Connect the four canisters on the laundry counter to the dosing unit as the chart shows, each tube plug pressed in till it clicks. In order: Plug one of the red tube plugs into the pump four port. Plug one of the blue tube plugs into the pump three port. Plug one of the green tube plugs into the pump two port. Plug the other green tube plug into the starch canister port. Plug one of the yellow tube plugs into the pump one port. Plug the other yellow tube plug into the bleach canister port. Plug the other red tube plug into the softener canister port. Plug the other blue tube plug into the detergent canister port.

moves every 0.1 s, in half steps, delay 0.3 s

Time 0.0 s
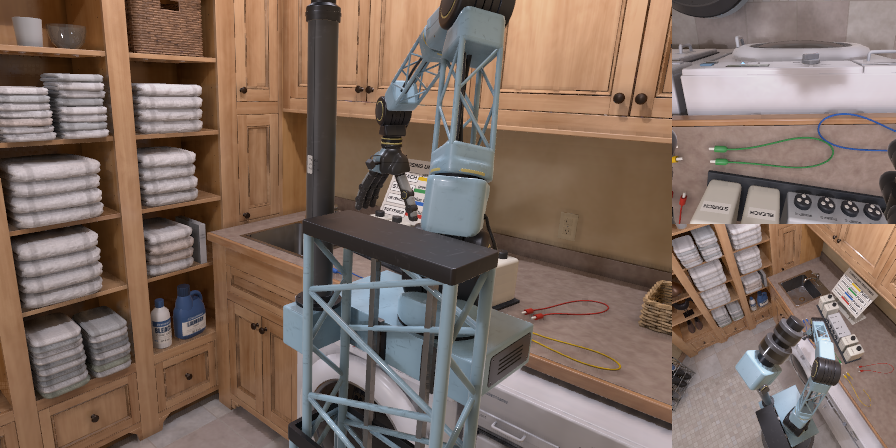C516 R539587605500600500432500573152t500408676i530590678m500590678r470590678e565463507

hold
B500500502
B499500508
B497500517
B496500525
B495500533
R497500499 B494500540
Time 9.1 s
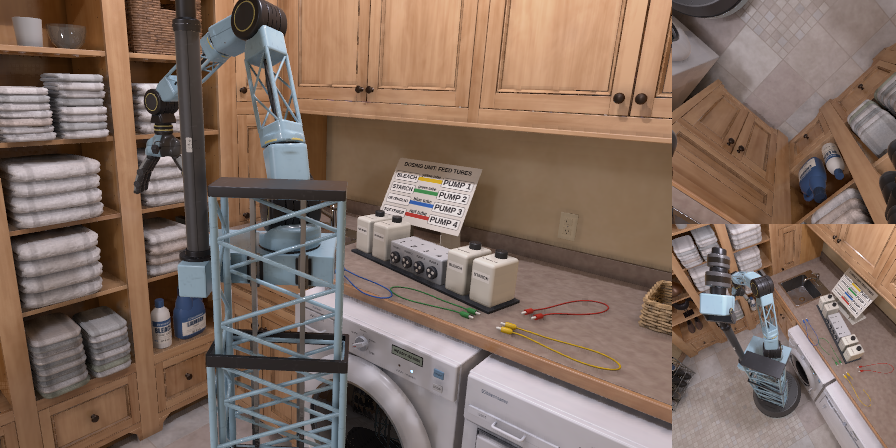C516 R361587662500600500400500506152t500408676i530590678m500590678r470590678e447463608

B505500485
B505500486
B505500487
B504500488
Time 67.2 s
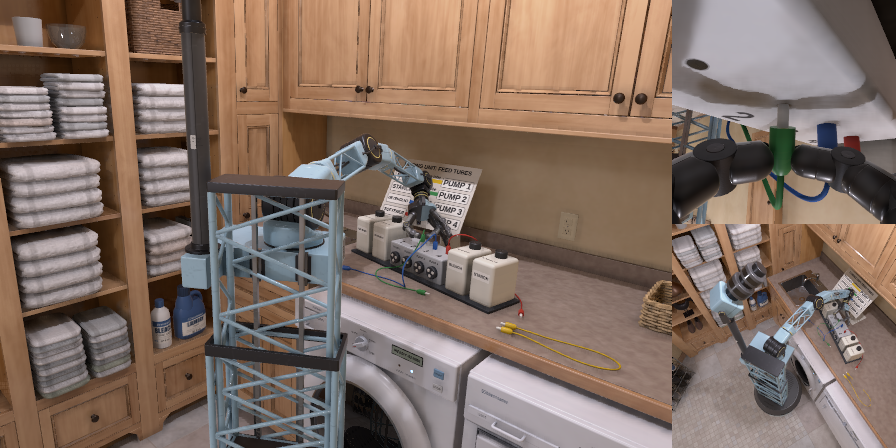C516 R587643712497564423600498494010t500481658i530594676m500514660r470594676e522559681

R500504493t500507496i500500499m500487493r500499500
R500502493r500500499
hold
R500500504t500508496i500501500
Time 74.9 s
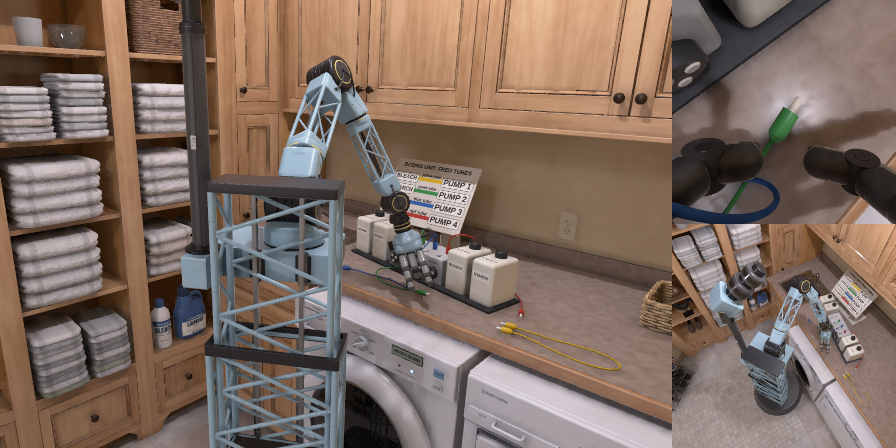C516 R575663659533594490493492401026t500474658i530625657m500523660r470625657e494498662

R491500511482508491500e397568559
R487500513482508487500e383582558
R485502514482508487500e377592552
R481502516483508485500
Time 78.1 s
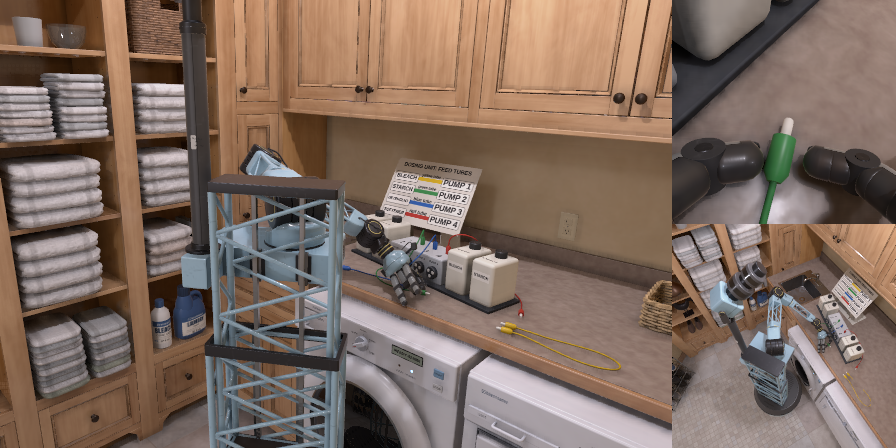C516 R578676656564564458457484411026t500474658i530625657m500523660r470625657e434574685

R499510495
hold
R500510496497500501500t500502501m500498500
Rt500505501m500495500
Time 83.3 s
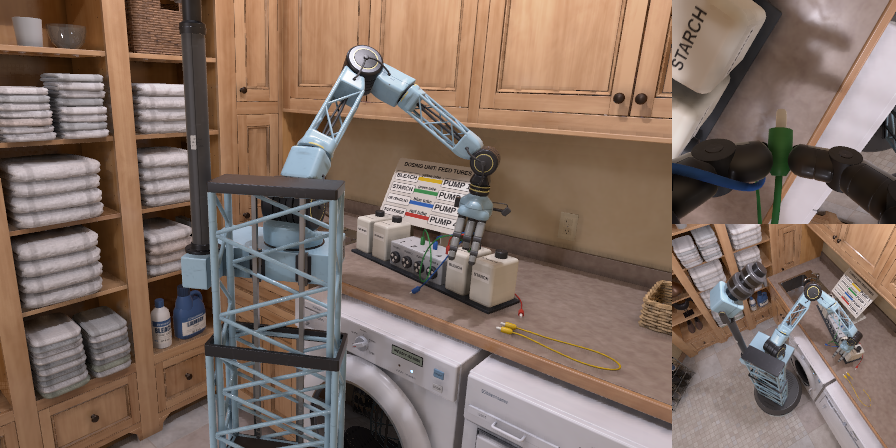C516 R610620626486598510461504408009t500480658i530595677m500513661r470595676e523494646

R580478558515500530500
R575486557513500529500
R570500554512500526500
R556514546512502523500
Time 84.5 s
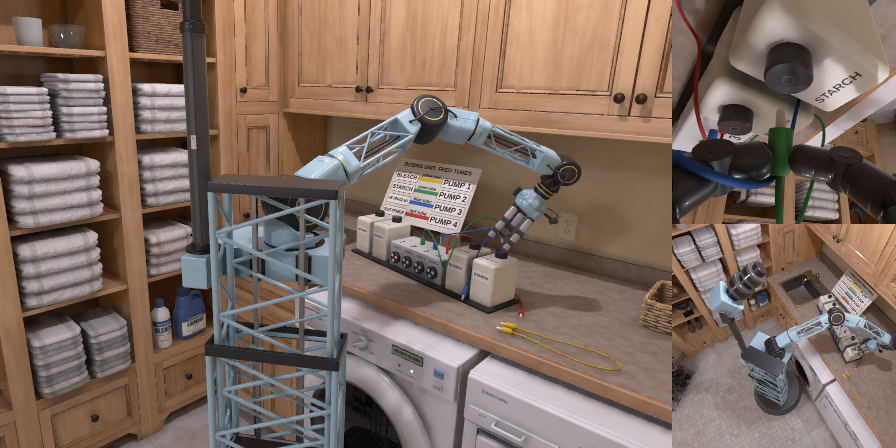C516 R639617648446581524462502407009t500480658i530595677m500513661r470595676e566526634

R494498499
R479494492498500499500
R463488484497502498500e463466519
R444480480496504495500e447450526
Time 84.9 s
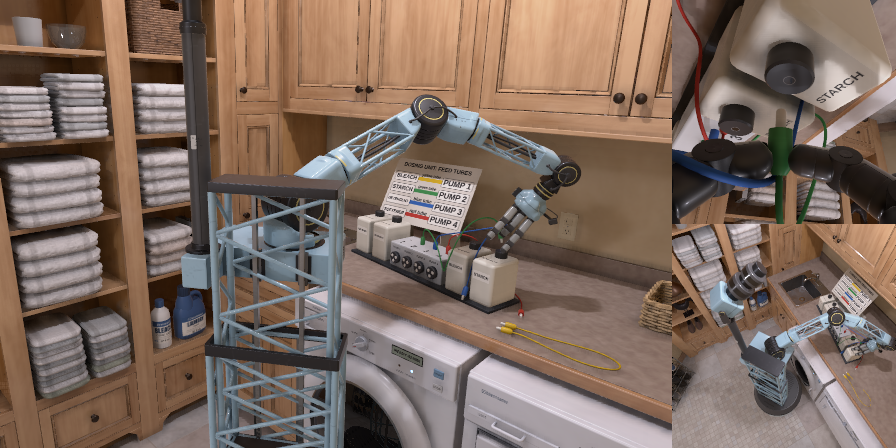C516 R639617648446581524462503407009t500480658i530595677m500513661r470595676e566526634

R430474481494504494500
R409470485491504492500
R394466490489504491500
R388460500487504490500
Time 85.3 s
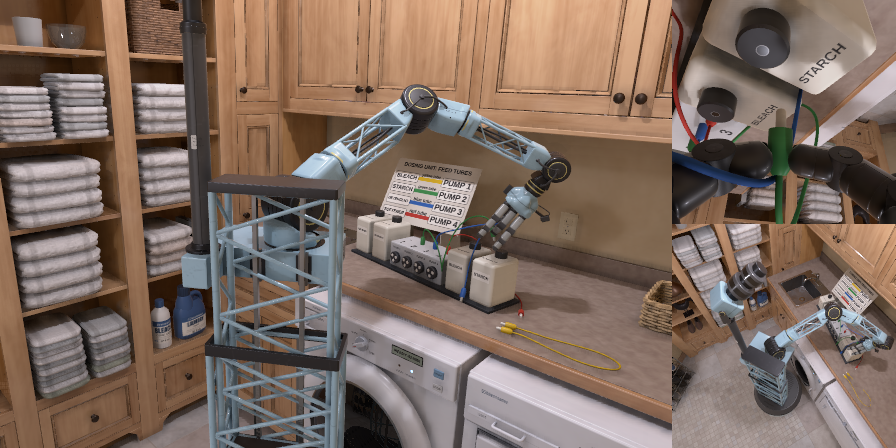C516 R628614644450583523460501408009t500480658i530595677m500513661r470595676e555515639

R392460509486504492500e382426522
R400462519488504493500e384438518
R404466524488504493500
R409472534488504493500
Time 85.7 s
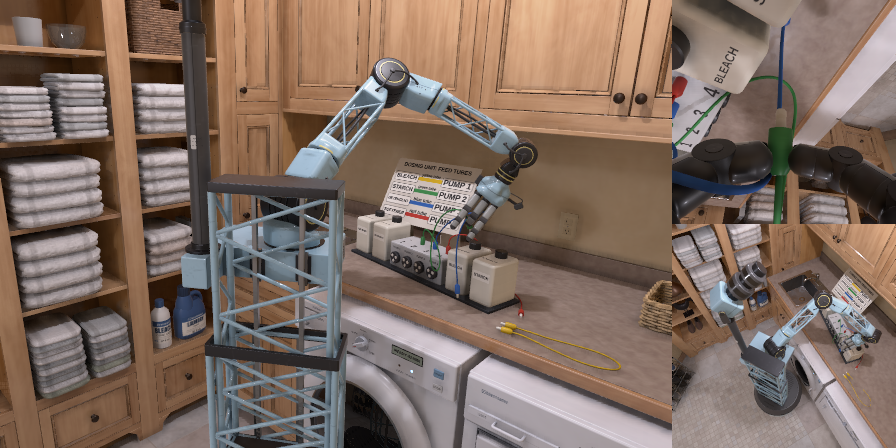C516 R605606644457588519456498410009t500480658i530595677m500513661r470595676e531496644

R413480548488504493500
R416486561488504493500
R417492576491504492500e408472498
R417498588491504492500e413480501
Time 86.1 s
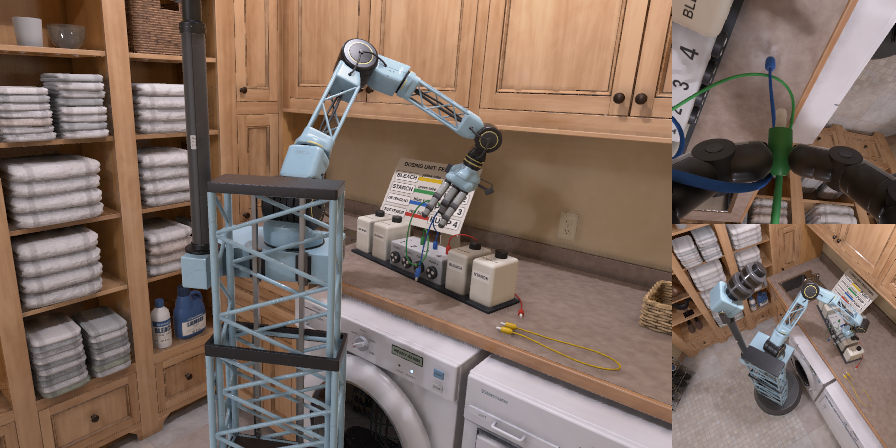C516 R585601652463592514452494412009t500480658i530595677m500513661r470595676e508485645

R416500592491504495500e418492509
R417502595493502496500e421500511
R415502594496502495500e423502512
R413500594496504495500
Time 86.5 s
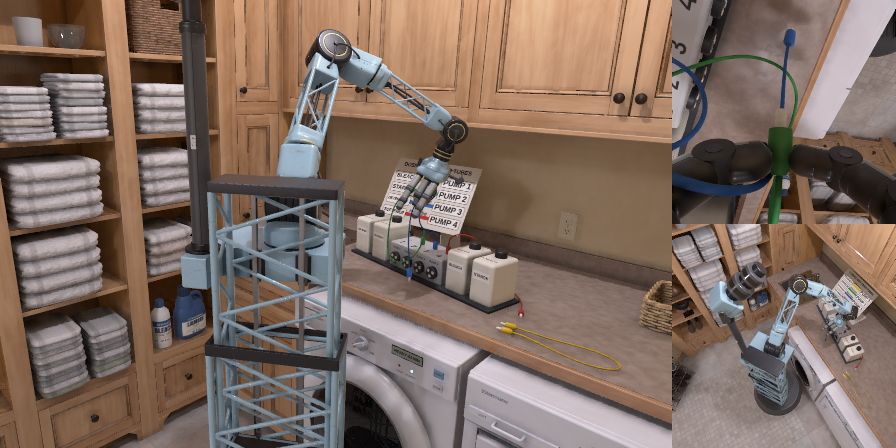C516 R568600670469595508449491415009t500480658i530595677m500513661r470595676e488481646

R414502595494504494500
R417506595492504493500
R418508593491506492500
R424516583490508489500
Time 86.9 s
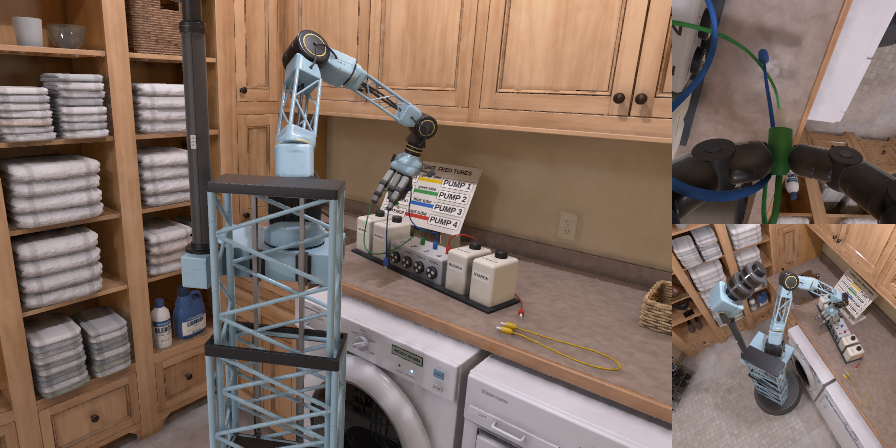C516 R549600691473596505446489417009t500480658i530595677m500513661r470595676e472483649

R451556543488508486500
R484598500484510483500e449564549
R509610466483512482500e459572552
R521602445481512481500
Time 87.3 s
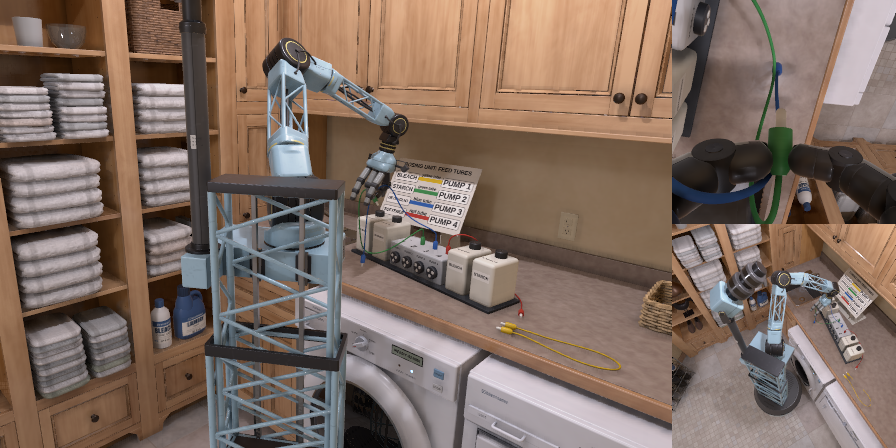C516 R534606707481598497441486421009t500480658i530595677m500513661r470595676e457490655

R534580425481510481500
R547562411483510482500
R555552405484510483500
R559548402483510482500
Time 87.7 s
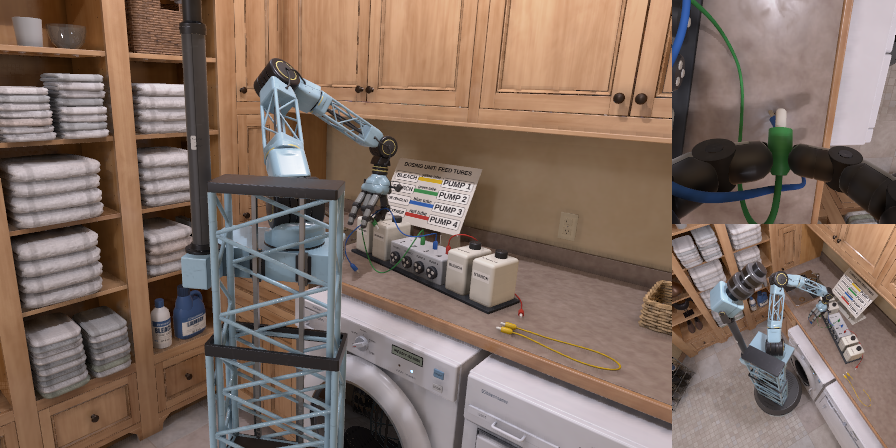C516 R538628696493598484432483428009t500480658i530595677m500513661r470595676e451504666

R560544401483510482500
R560544401484508483500
R559550402483508482500
R557556406481510481500
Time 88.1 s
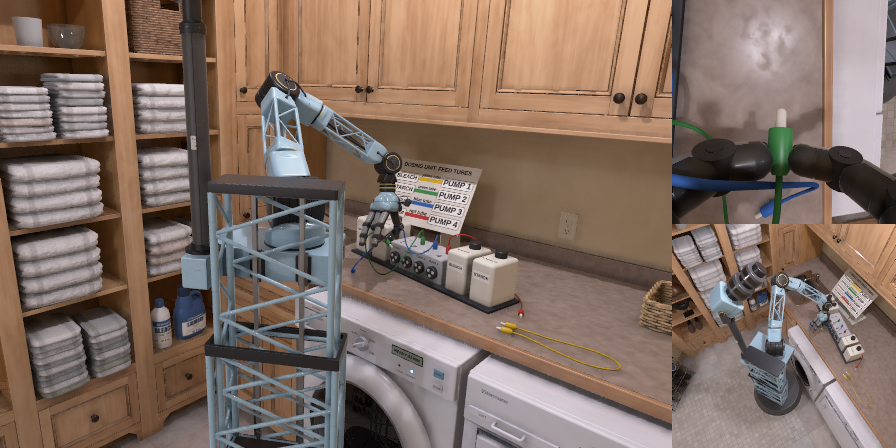C516 R551639674503596472425483436009t500480658i530595677m500513661r470595676e452513672

R553570415481512481500
R547582426479512480500
R539584439481510481500
R526580457484508483500e501612533
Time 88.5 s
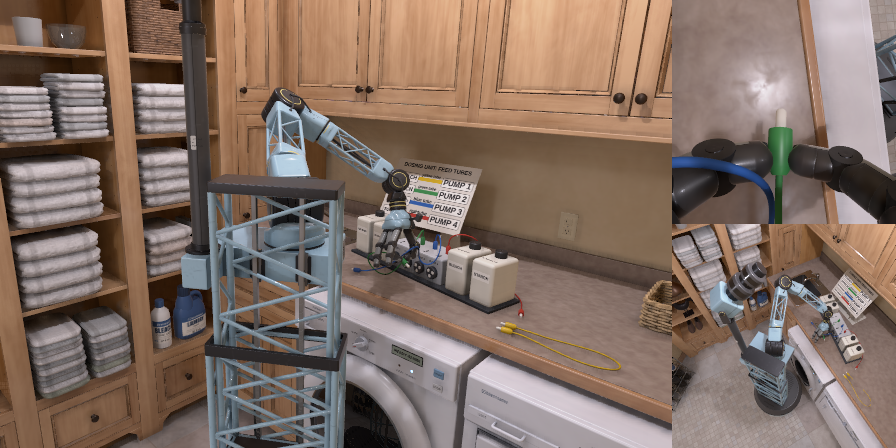C516 R563652654512591459418485444009t500480658i530595677m500513661r470595676e456529681

R514570476490504489500e498586522
R506558490e506558513
R502540497
R500522500501500498500
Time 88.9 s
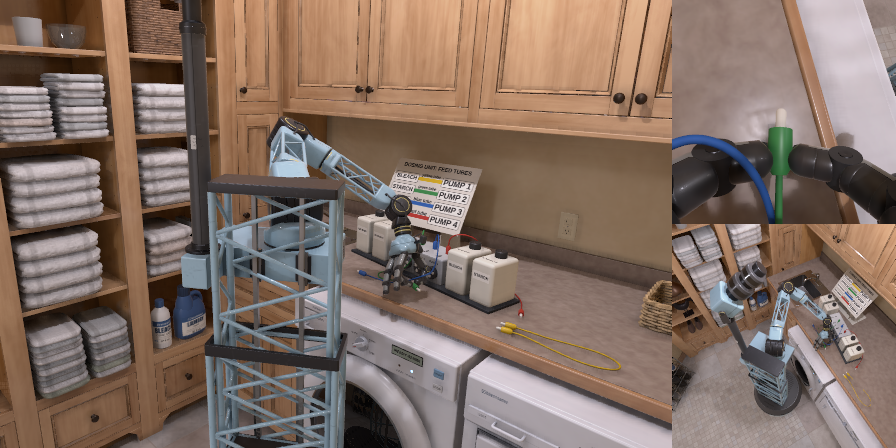C516 R569669644518583448414488451009t500480658i530595677m500513661r470595676e458552688

R499510502t500516491i500499500m500475483r500499500
Rt500513494i500497501m500480488r500497501
Rt500509496i500496501m500485492r500496502
Ri500499500r500499501
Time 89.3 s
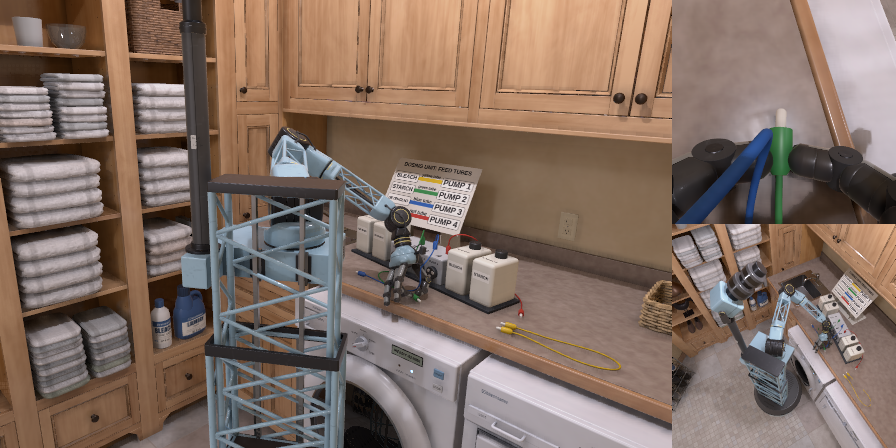C516 R569675643519583448413489451009t500480658i530594677m500513661r470594676e459556689

Ri500501500r500501500
R499498502
R492492505500498500500
R484486511
R469484524500496500500i500501499r500501499
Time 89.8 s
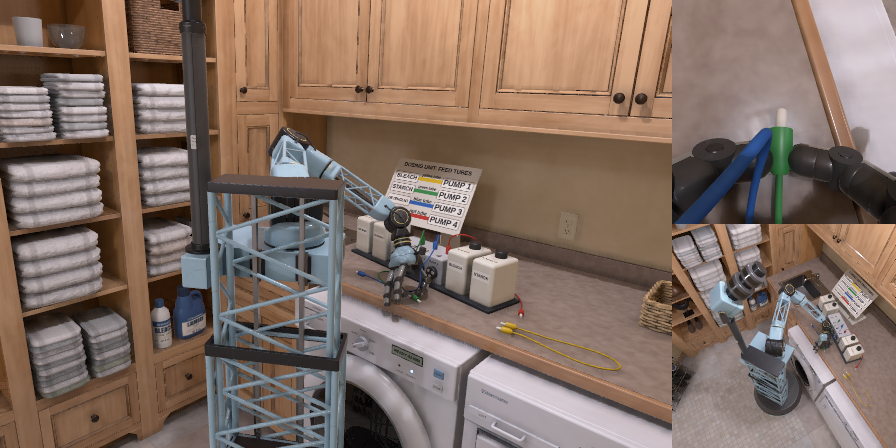C516 R569675643519583448413489451009t500480659i530593677m500513662r470593677e459556689

R458488535500492500500e435506488
R442494546500490500500e412526484
R430498554500490500500e407520479
R429498555500488500500
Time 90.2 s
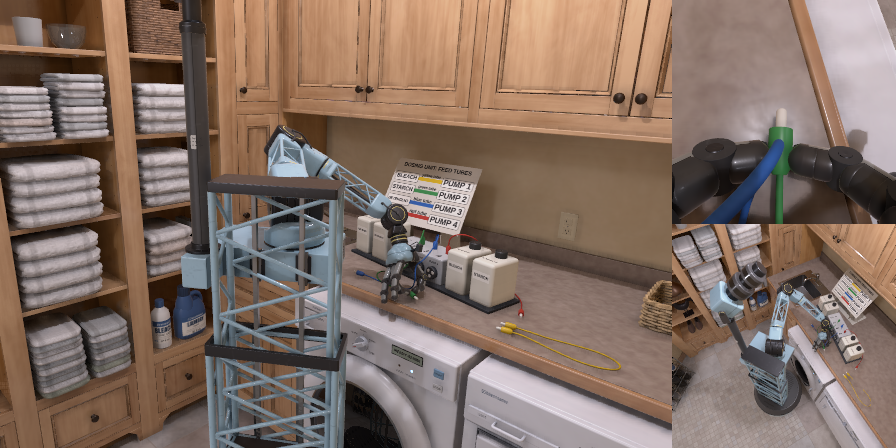C516 R565672647520583448415489449009t500480659i530593677m500513662r470593677e450555687

R435500550499490502500r500501500
R447508541499492502500e435522480
R460514532500494500500t500510495m500484491e445544483
R475514522500496500500e462534489
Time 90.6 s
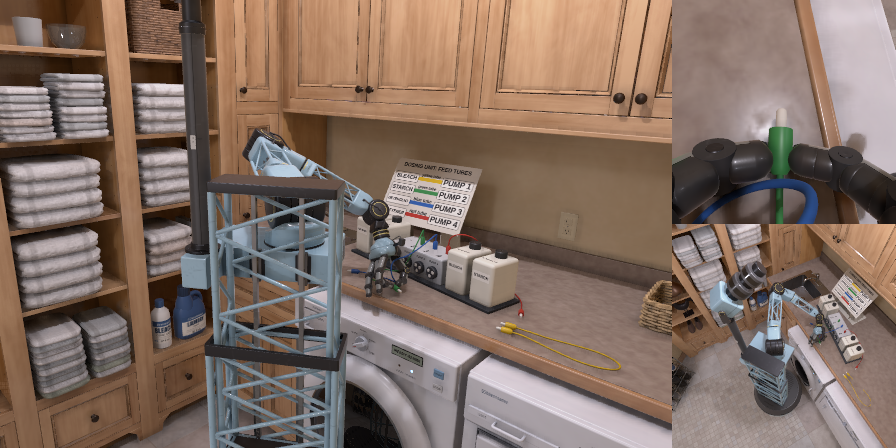C516 R550671659525583450419489442009t500480659i530594676m500513662r470594676e432557683

R487512511t500509495m500486492e484514495
Rt500502498i500508496m500494496r500508496e500502500
Rt500490502i500517491m500511502r500517491
Rt500482504i500523486m500523504r500522487
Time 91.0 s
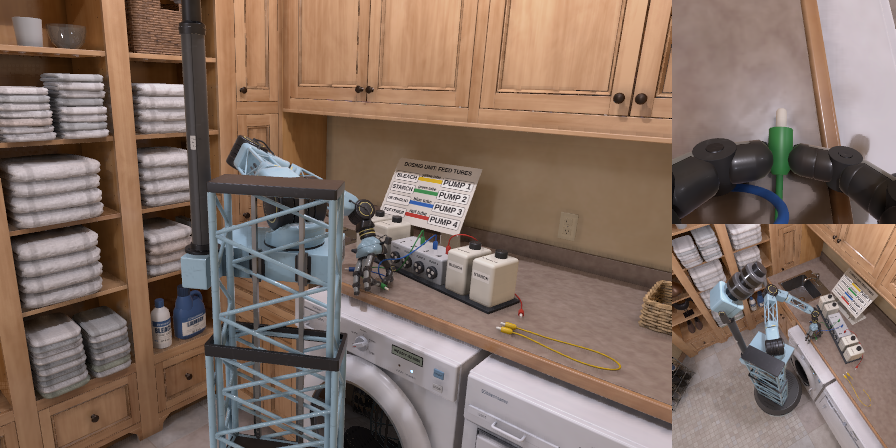C516 R543674665527583451422489439009t500480659i530594676m500513662r470595676e423564680

R500500500t500480504m500526504r500519487
R500500500500498500500t500486503i500514490m500518503r500514489
Ri500509493m500507500r500509492
Ri500506495m500502500
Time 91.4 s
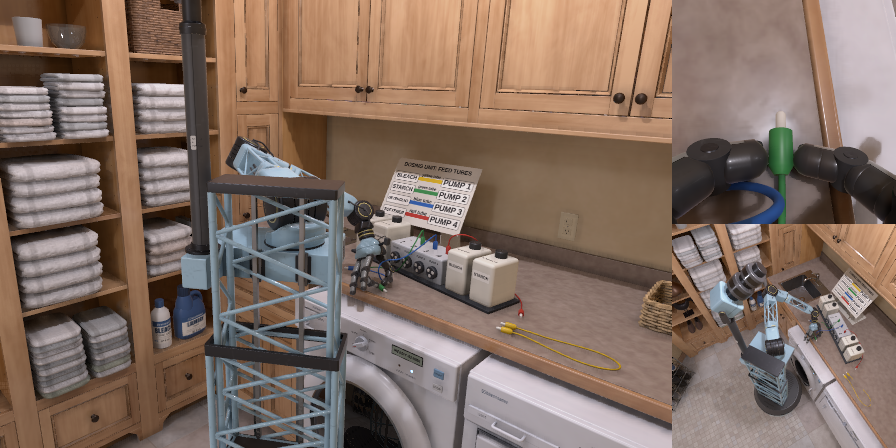C516 R542675665526583451422489439032t500470661i530612666m500526664r470613667e423564680

Rr500503498
hold
Ri500501499
R500498500
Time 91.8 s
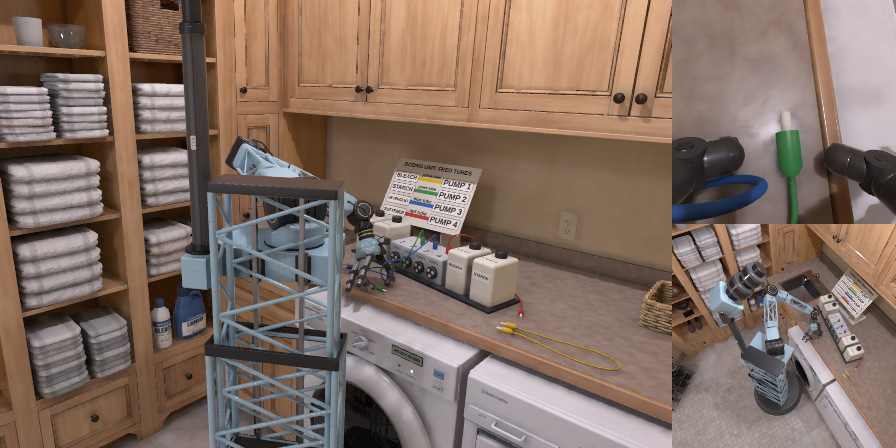C516 R542675665527583451422489438055t500460663i530623658m500538665r470624657e423564680

R500496500
R502486501502500501500
R503474502505500503500
R510460506509500501500
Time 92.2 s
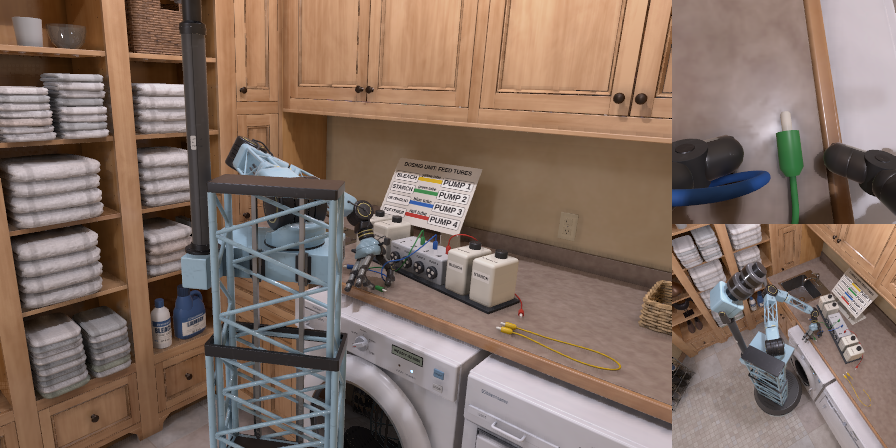C516 R542674665527583451422489438055t500460663i530625657m500538665r470625657e423563680

R517452510515500498500
R521456515526500488500
R523464516533498476500e469454474
R525468520538496472500e464456471
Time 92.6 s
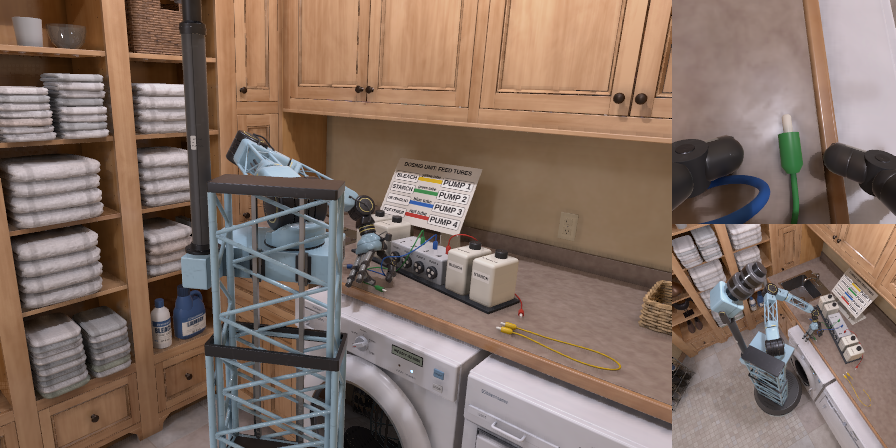C516 R544668666526586456422491437055t500460663i530625657m500538665r470625657e424554679

R528468524540496473500e481442474
R530472520537494478500e501432479
R526474518532494482500e518426483
R520480514523494486500e526438488
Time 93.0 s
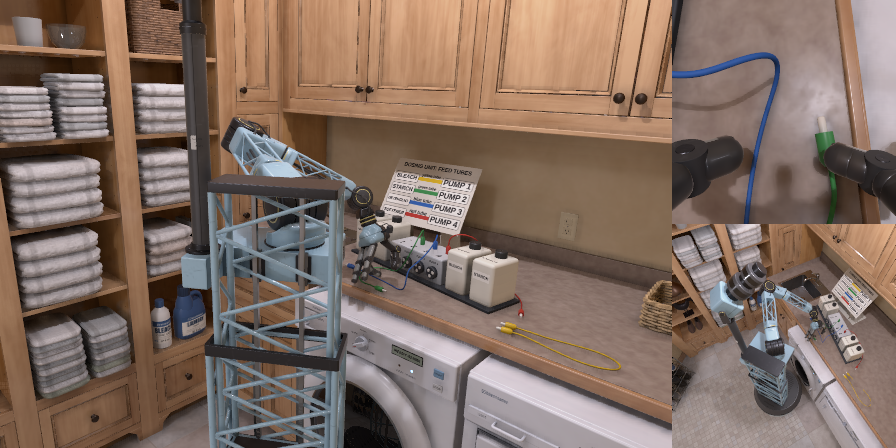C516 R550660671541589478424520438055t500460663i530625657m500538665r470625657e420543674

R514488511515496490500e523456493
R509494505
R503496502503498499500
hold
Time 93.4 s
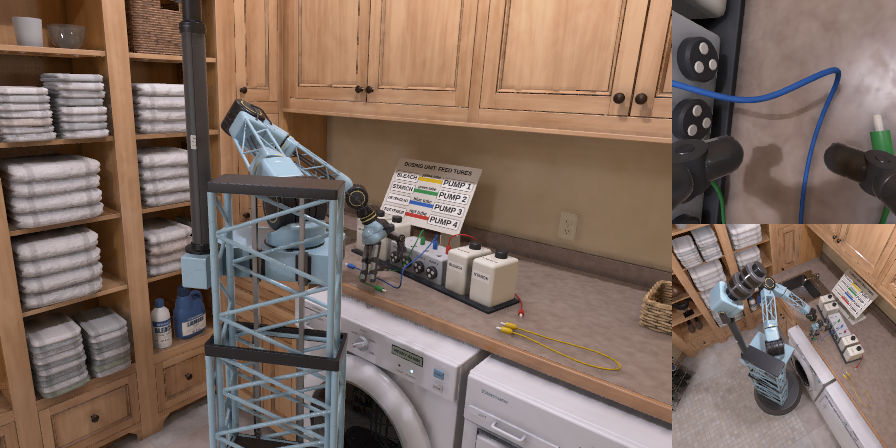C516 R555655675552585498430541441055t500460663i530625657m500538665r470625657e424530672

hold
hold
R500494500493486500500t500503495m500496495
R498484499483472501500t500507495m500493495
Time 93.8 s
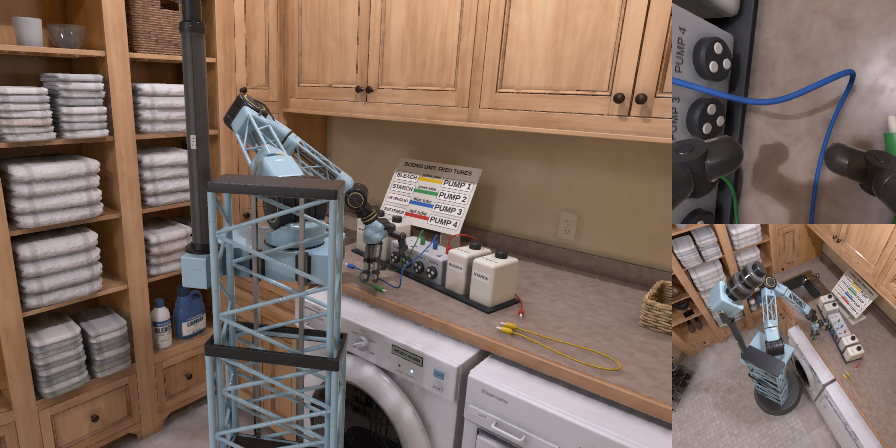C516 R556654675553585500431543442055t500460663i530625657m500538665r470625657e425529671

R498478499476462502500t500510496m500490496e496488491
R498476499471454501500t500509498m500490498e493486489
R497476498467444501500t500507499m500494499e494480487
R495474497464436502500m500494500e495474485
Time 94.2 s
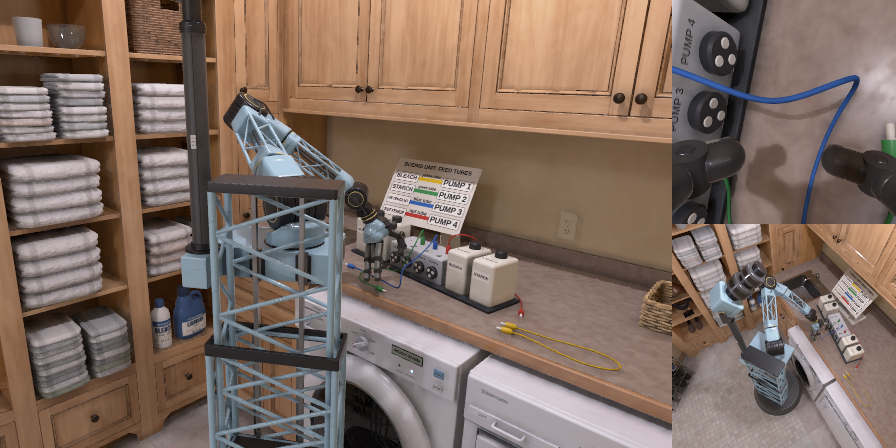C516 R556652675552585500440537429046t500464659i530625657m500533661r470625657e424527670

R490476497462432501500t500504501m500497500e499470483
R489476498462432501500t500504500i500499501m500497499r500499501e501464482
R490478497461432502500t500499500i500500501m500499500r500499500e506464483
R490482494461432502500t500499500m500499500
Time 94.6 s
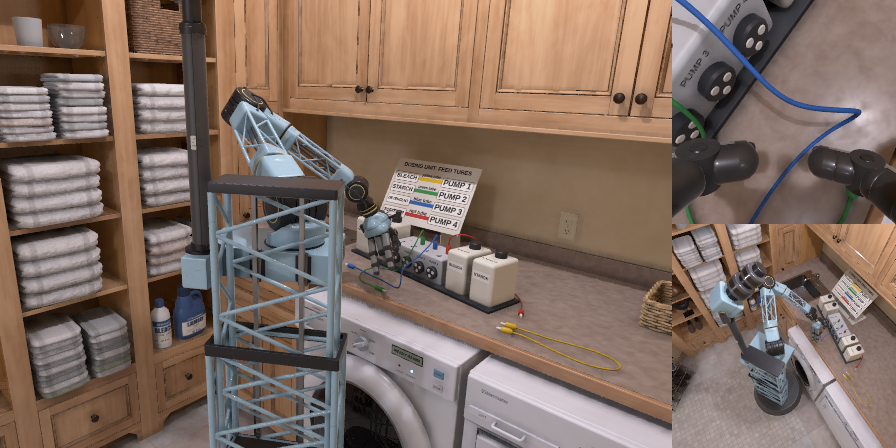C516 R555647675551586501478515404030t500472657i530625657m500525660r470625657e424521667

R488486493461432502500t500503498i500496503m500493497r500498501
R486486492463432503500t500501500i500499500m500500501r500503497
R486490492463432503500t500502500i500503497m500501500r500503497e521456480
R489494491465432504500t500500501i500505496r500506494e523458481
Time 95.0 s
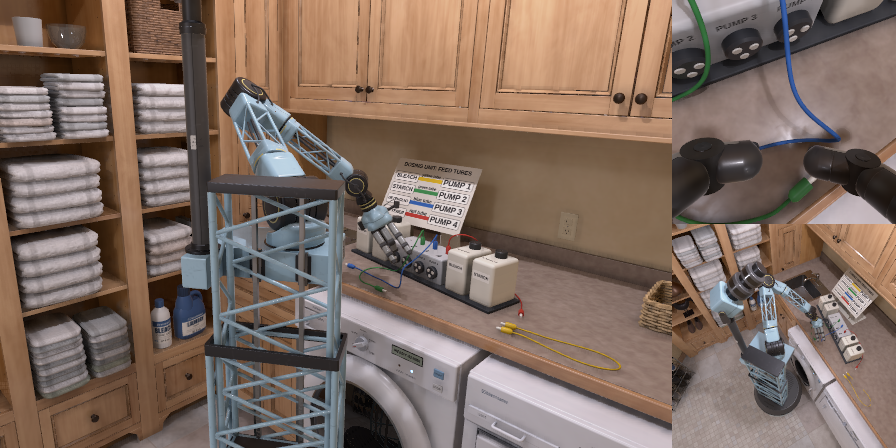C516 R552642674549587502530486405027t500473658i530624657m500523660r470620661e426513663

R486498492465432504500m500502500e533454480
R487498490466432505500i500504496e541448478
R489502487467432508500i500502498
R489506484467430508500
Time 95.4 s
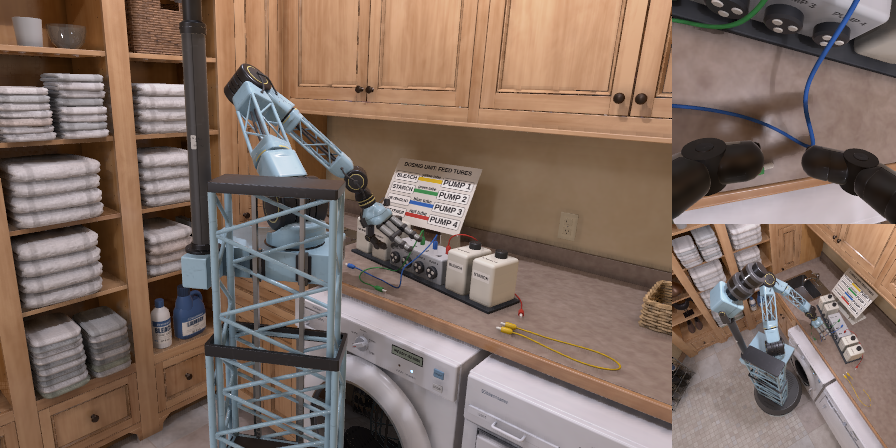C516 R549641672545589503572465440025t500474658i530622659m500523660r470618662e432502658

R489510484469430509500
R487514483469432512500
R490520482473432514500e578464487
R490526482475432518500e588470490
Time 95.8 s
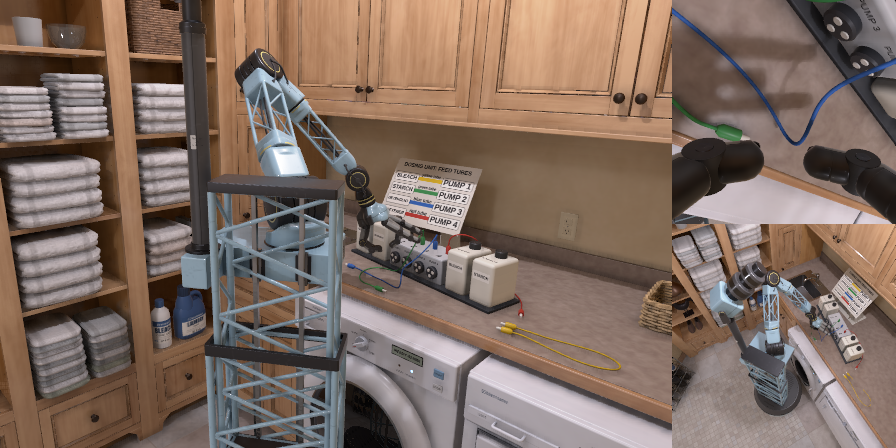C516 R546641670539592503592461494026t500474658i530625657m500523660r470619662e444491653

R491532483479438520500e585482498
R490538485482444522500e583494506
R485546491487452522500e583504513
R484552495488462523500e582514519
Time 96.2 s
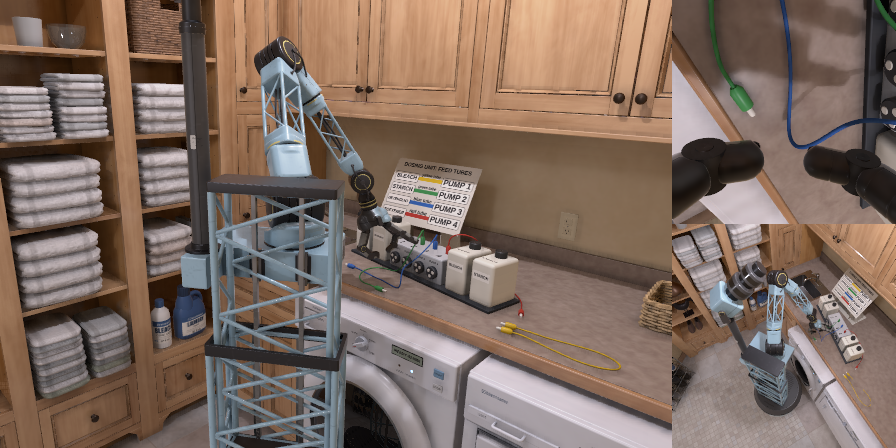C516 R543646666528596501584475548026t500474658i530625657m500523660r470619662e461485651

R488554497492474521500e572524525
R493550500496486514500e558526524
R495534501
R497514501501500503500
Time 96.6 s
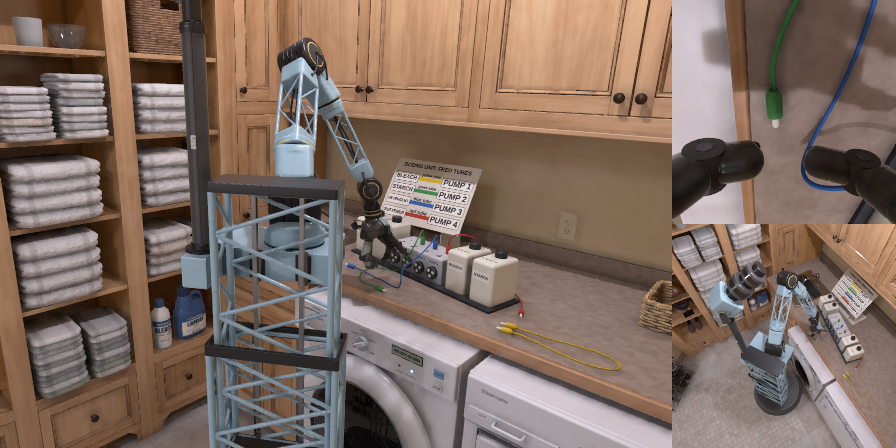C516 R540657664513599498565493575026t500474658i530625657m500523660r470619662e477488655

hold
hold
R502502501
R503512499
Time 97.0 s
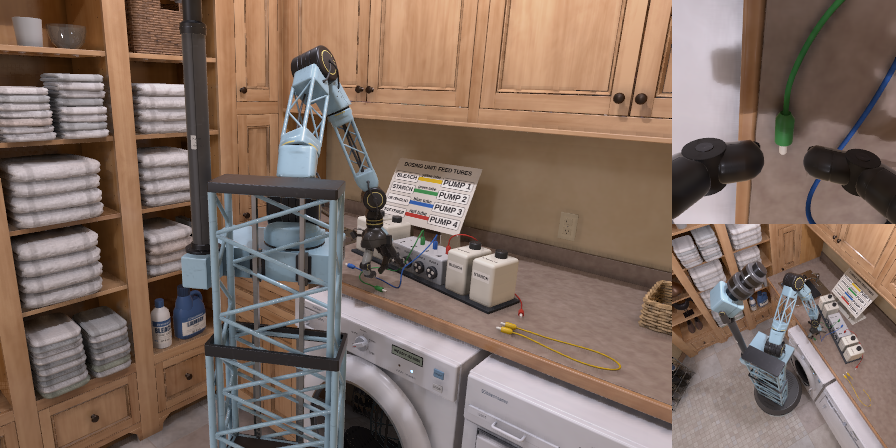C516 R539663664508600498562497578026t500474658i530625657m500523660r470619662e482491657

R504522500498500499500
R506530501
R503534502499502497500
R503536499499502497500
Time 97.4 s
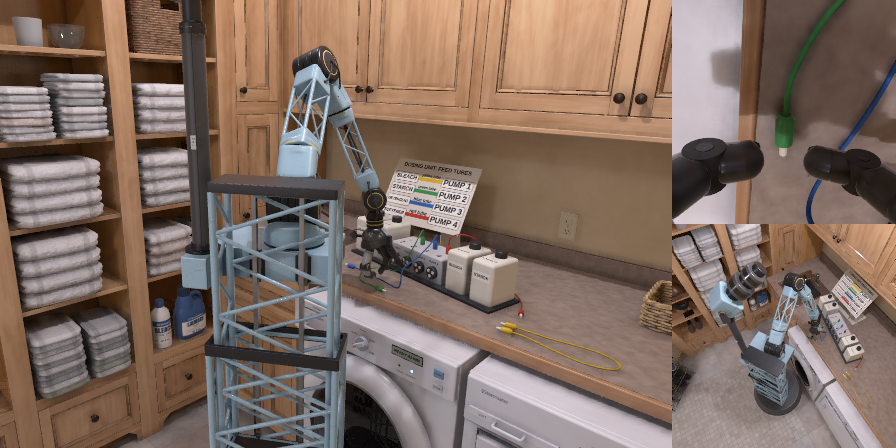C516 R539665664508600498563497578026t500474658i530625657m500523660r470619662e484493658

R503532499499500497500
R502528501
R500524500
R500518500
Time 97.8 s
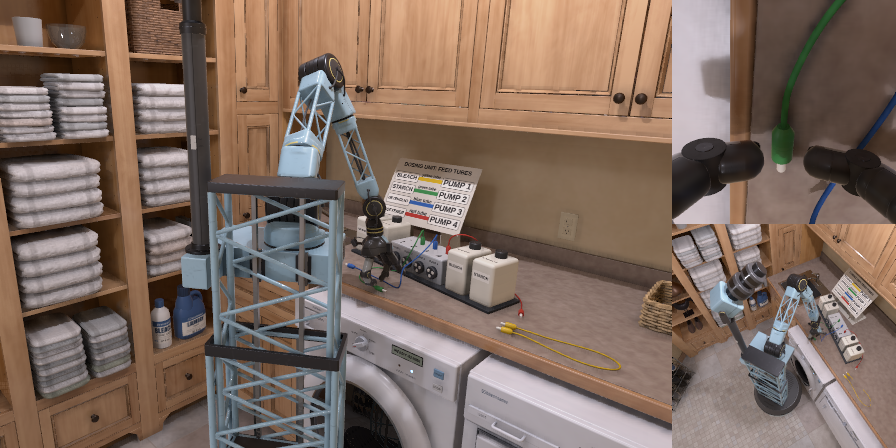C516 R540672664510599496563497577026t500474658i530625657m500523660r470619662e489498662

R501512498t500502500m500499500
R500508500t500505500m500495500
R500504500t500505500
Rm500495500
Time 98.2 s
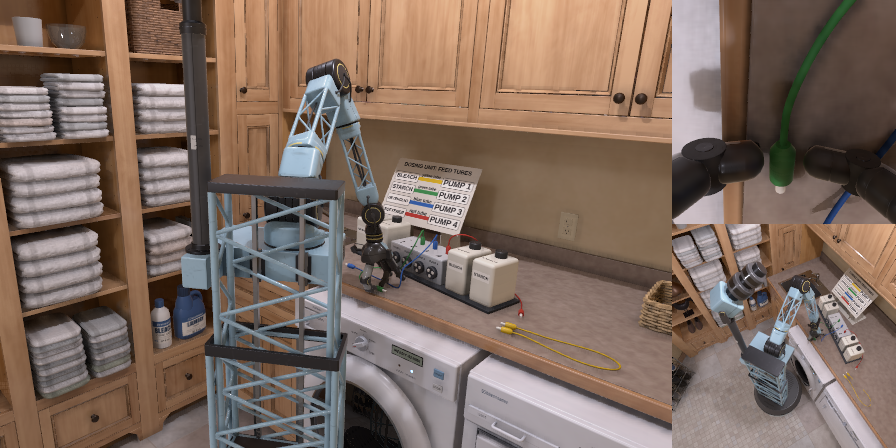C516 R541677664511599496563496578026t500474658i530625657m500523660r470619662e494500663

R500502500t500503500m500495500
Rt500503500m500495500
Rt500500499i500499501m500496498
Rt500506496i500494505m500488493r500503498
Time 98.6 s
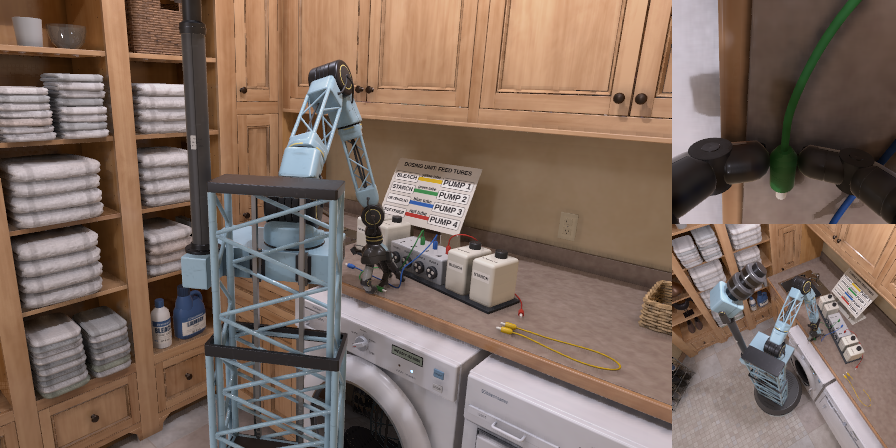C516 R540678664510599496563496578016t500479658i530625657m500519660r470619662e495500663

R502504501t500511493i500493506m500480487r500499501
Rt500514492i500493506m500478486r500495504
Rt500515493i500492506m500478487r500491507
Rr500492506
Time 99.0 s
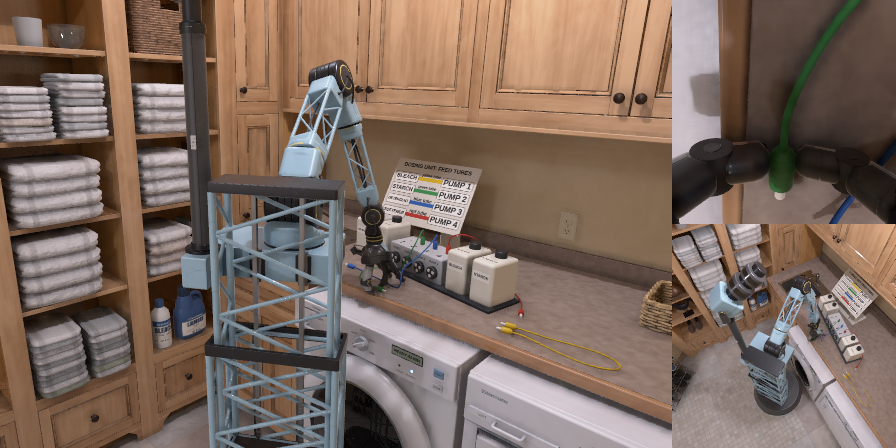C516 R540678664510599496563496578013t500479657i530622659m500516659r470620661e495500663

Ri500492506r500494505
R499500497i500492506r500496503
R501494498
R502486501
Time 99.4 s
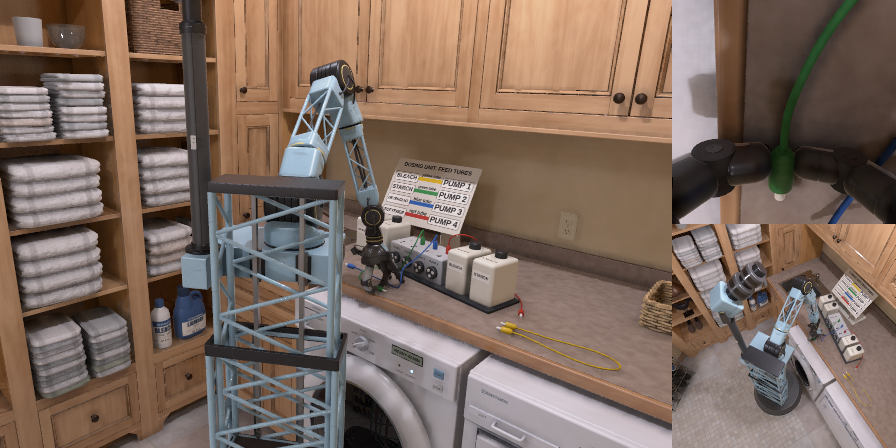C516 R541678665511599497563496577011t500481656i530618663m500515659r470612668e496500662

R502476501i500492505m500477487r500498501e453494504
R500466500499500502500i500492505e456484495
R498456499507502504500i500492505e499460467
R500450500515502509500i500492505m500477486r500498501e542442439
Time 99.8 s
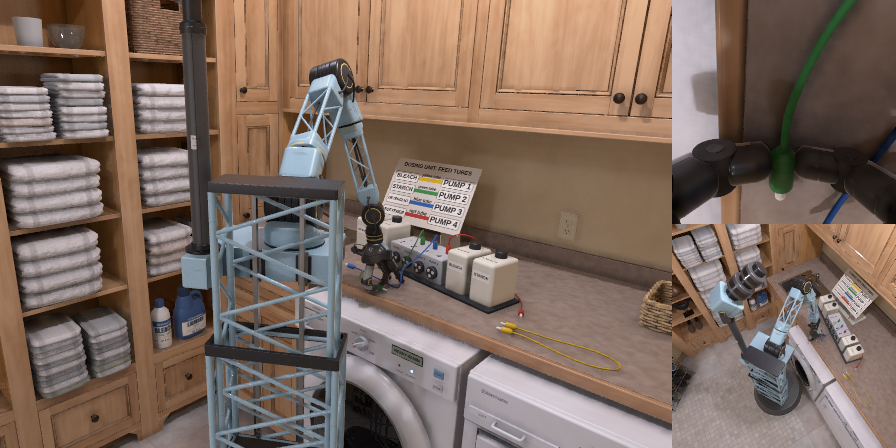C516 R541676665511599497563496578011t500481656i530611668m500515659r470609670e492498662

R501436498522504513500i500493503r500496502e558428416
R501422498526504516500e556422400
R507412488531506519500i500497501r500496502e546426397
R520410475535506523500i500496502r500496502e543438398
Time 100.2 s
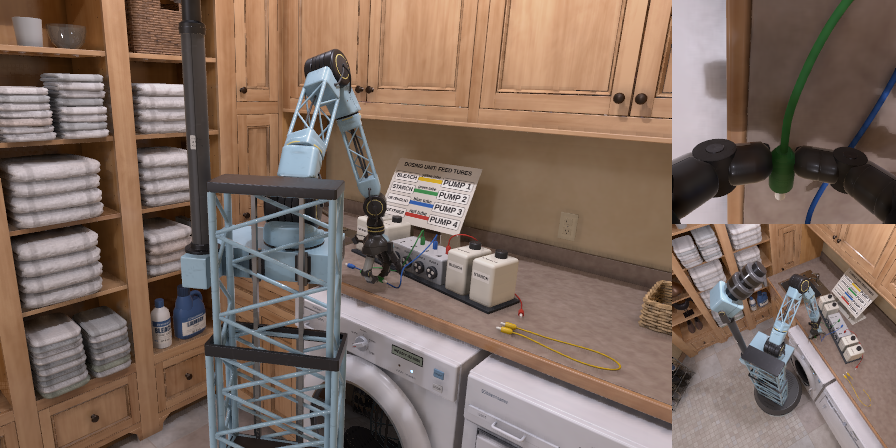C516 R541666665506600504564493576011t500481657i530602673m500515659r470606671e497487650

R533420464537506524500e551454407
R540436454533506522500r500496502
R545446452530506523500
R556450454529506525500
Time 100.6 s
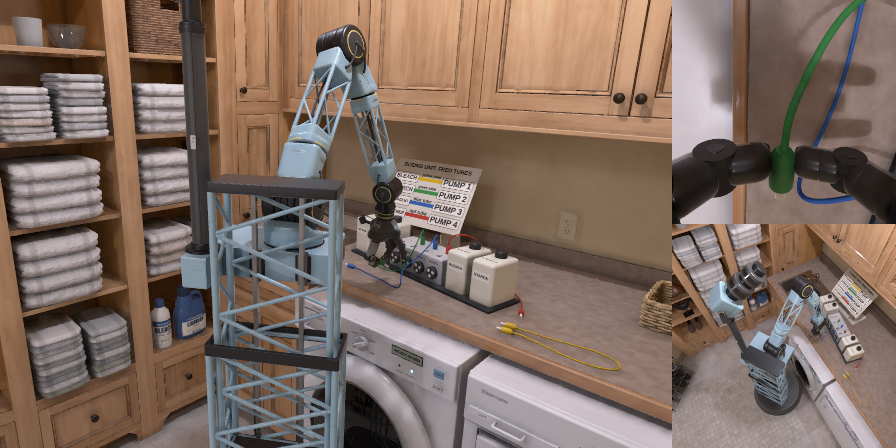C516 R543647662494596527569484571011t500481657i530597675m500515659r470601674e506473628

R569452455529506525500r500497501
R587452464529506525500
R603450473528506524500
R611450483526506523500r500498501
